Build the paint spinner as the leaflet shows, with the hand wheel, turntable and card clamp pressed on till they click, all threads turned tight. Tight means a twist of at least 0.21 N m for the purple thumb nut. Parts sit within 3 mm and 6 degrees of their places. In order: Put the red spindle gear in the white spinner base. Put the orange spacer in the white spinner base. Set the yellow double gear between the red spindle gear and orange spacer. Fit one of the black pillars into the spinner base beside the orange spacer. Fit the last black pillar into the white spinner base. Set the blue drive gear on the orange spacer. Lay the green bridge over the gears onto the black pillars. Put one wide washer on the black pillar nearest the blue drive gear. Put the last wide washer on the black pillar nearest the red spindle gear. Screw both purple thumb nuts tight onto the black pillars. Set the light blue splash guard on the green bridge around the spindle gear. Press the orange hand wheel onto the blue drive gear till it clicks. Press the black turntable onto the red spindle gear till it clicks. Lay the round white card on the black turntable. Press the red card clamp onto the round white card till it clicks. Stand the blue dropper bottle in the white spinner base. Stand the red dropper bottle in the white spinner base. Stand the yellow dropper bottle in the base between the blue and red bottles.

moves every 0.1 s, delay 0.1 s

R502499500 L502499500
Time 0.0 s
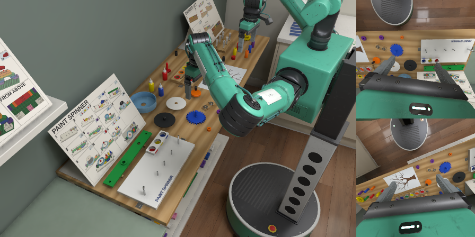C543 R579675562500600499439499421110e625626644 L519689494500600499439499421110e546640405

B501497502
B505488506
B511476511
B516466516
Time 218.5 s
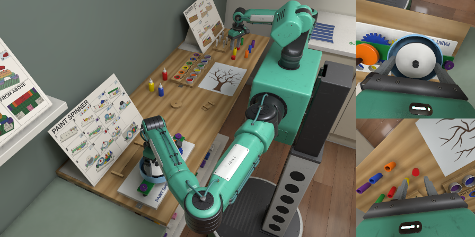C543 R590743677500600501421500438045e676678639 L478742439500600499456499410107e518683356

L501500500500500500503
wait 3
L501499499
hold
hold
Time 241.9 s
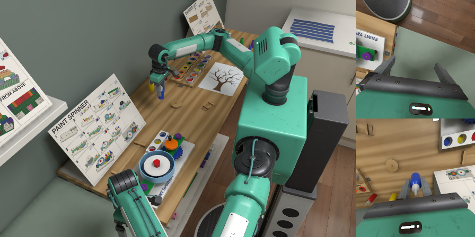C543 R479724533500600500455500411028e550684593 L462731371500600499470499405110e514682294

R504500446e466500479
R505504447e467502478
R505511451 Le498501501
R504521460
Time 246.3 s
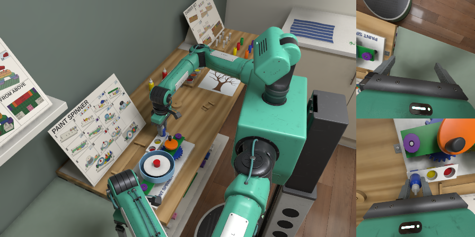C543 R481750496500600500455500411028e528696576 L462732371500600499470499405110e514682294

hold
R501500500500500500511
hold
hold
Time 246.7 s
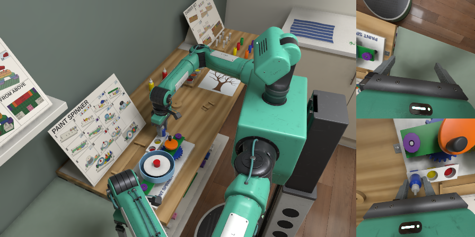C543 R481751496500600500455500411039e528696576 L462732371500600499470499405110e514682294

R502499501
hold
hold
hold
R501487500
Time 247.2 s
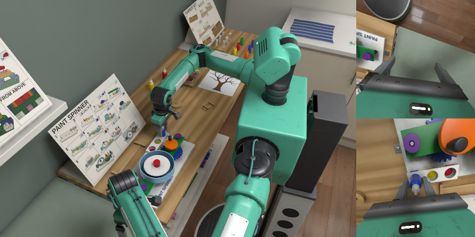C543 R481751496500600500455500411039e528696577 L462732371500600499470499405110e514682294

R501474501
R501462502
R501456506
R502465524
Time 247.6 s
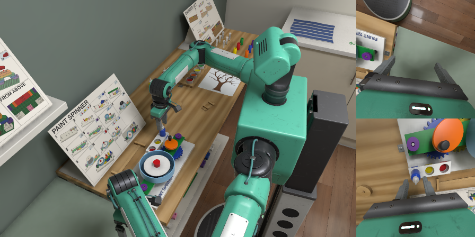C543 R481738496500600500455500411039e528691577 L462732371500600499470499405110e514682294

R502480543500501500508
R501492553
R501497555500502500500
R501500554
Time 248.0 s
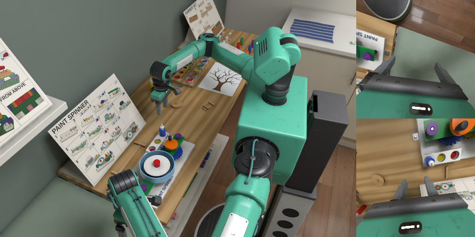C543 R481730515499600500454499411047e538686586 L463731371500600499470499405110e514682294

R501500553500501500500
R500499554500501500500
R501499554
R501500553501501500500
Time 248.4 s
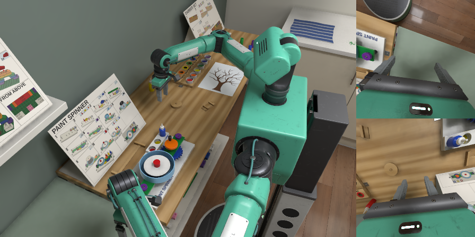C543 R480730539500600499453499412047e553686594 L462732371500600499470499405110e514682294

R500500553501502500500e523495509
R500499554
R501499553500501501500
R501499554500502501500
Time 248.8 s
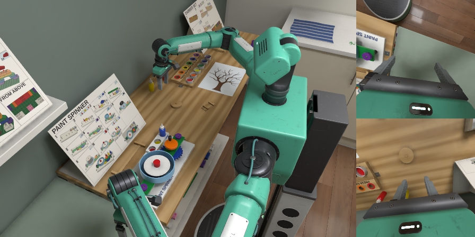C543 R480731563500600500451500413047e565685599 L462732371500600499470499405110e514682294

R501499554
R500499553501501500500
R500500553501501500500
R500500553501502500500
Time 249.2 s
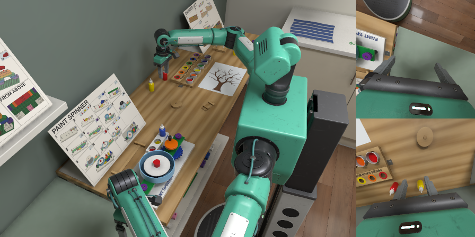C543 R480731587499600500449499414047e572685601 L463731371500600499470499405110e514682294

R501499553
R501500549
R500501543500501500500e494496499
R500503532
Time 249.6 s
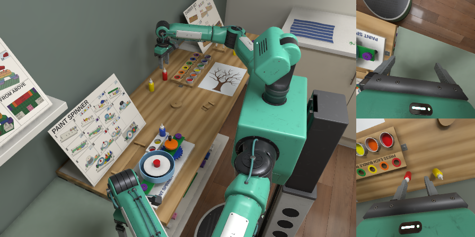C543 R480731610500600499448499415047e573685601 L463731371500600499470499405110e514682294

R500503521501501501500
R500504512
R501503507
R501503503
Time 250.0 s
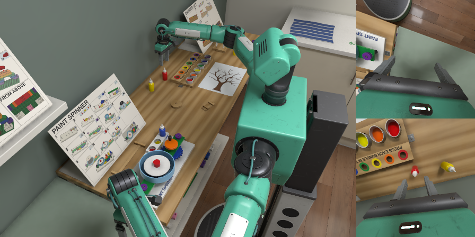C543 R480733619499600499447499415047e572684601 L462731371500600499470499405110e514682294

R501503501
hold
hold
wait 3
R500498498
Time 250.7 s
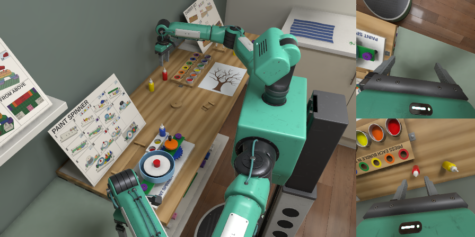C543 R480734619499600500447499415047e572684601 L463731371500600499470499405110e514682294

hold
hold
hold
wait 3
R502509499e498498499 Le498494501
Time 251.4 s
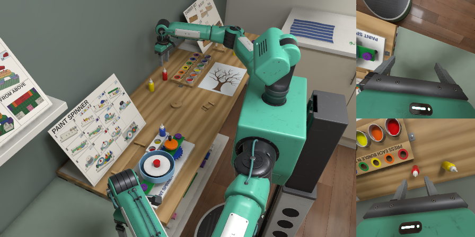C543 R479734619499600500447499415047e572684601 L463731371500600499470499405110e514682294

R502520499
R502528499
R501532499
R501529500
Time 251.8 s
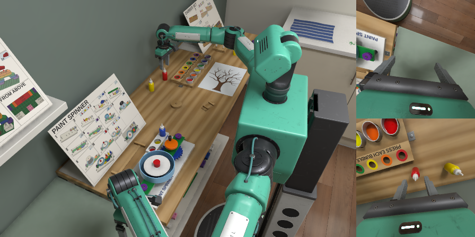C543 R480742619499600500447500415047e572686601 L463732371500600499470499405110e514681294

R501525500
R501518499
R501512499
R501505500
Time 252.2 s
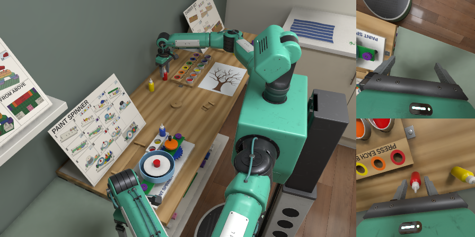C543 R480754619499600500447499415047e572689600 L463731371500600499470499405110e514681294

R501501500
hold
R501499499500500500477
hold
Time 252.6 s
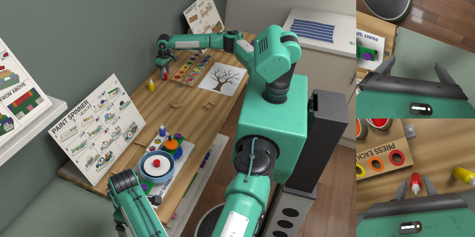C543 R480755619499600500447500415047e572690600 L463731371500600499470499405110e514681294

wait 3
R501499500500500500494
hold
hold
R501487499
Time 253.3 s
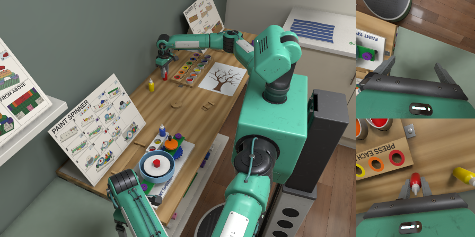C543 R480755619499600500447500415028e571690600 L463731371500600499470499405110e514681294

R501473498
R501459496
R501451493
R500450484
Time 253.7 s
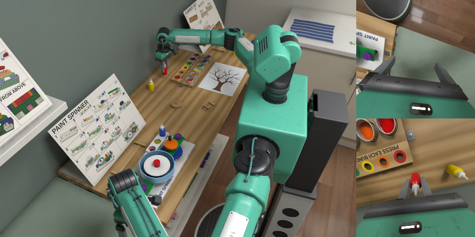C543 R480742618499600500447499415028e572687601 L463731371500600499470499405110e514681294

R500455474
R499467462
R498480453500499500500e494492499 Le498501500
R497491448
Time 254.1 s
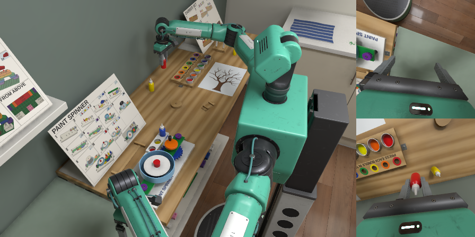C543 R479725604499600500447500415028e573682601 L463731371500600499470499405110e514681294

R497497445499499499500
R497499445499499499500
R497500445
R498499446500499500500
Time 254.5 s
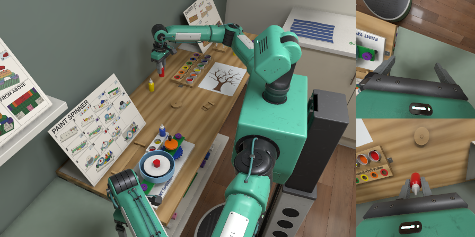C543 R477724581500600500448500414028e569681600 L462731371500600499470499405110e514681294

R498499445
R497499445499499500500e476498492
R497500446499498500500
R497499446
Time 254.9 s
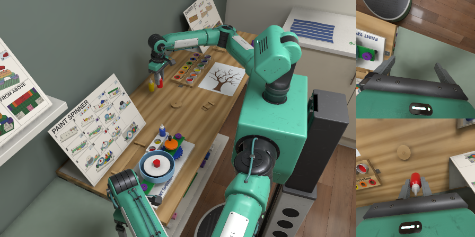C543 R476724556500600500450500414028e561681598 L462731371500600499470499405110e514681294

R498499446
R498499447500499500500
R498499447
R497499446499499500500
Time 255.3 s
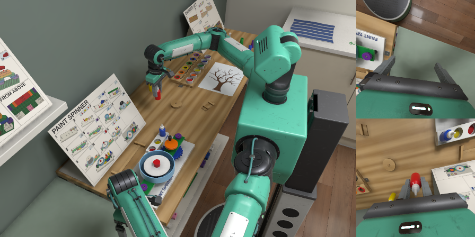C543 R474724532500600501451500413028e548681592 L462732371500600499470499405110e514681294

R497499447
R497499447500499501500e466497476
R498499446500498501500 Le498500500
R498499446
